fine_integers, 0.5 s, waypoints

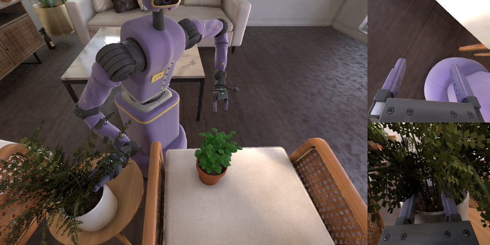R 254 -414 555, 27 -93 25, -96 -28 0, 35. L 298 254 432, 45 -39 -80, -35 -90 25, 68. Camera 589 -391 1048, -44 52 -73, 75 66 2
25382,-41369,55511,11957,-8948,15430,3452,29754,25426,43206,26655,-3922,7519,6800

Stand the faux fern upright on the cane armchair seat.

36152,-36536,70176,13291,-7327,17050,0,29768,25413,43201,26646,-3918,7518,6800
